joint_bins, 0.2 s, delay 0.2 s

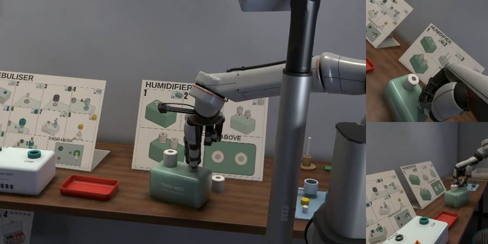R joints -59 -17 125 -63 66 61, 391 312 131, 11 0 -99, 99 2 11, 0, tips 21 54 176, 34 76 178, 9 74 177, -14 57 86, -30 57 77. Torso joints 281. Camera -992 379 688, 95 -2 -31, -1 -100 5

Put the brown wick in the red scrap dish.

128 126 121 129 136 119 0 128 128 128 128 128 128 128 128 128 127 129 127 128 128 128 128
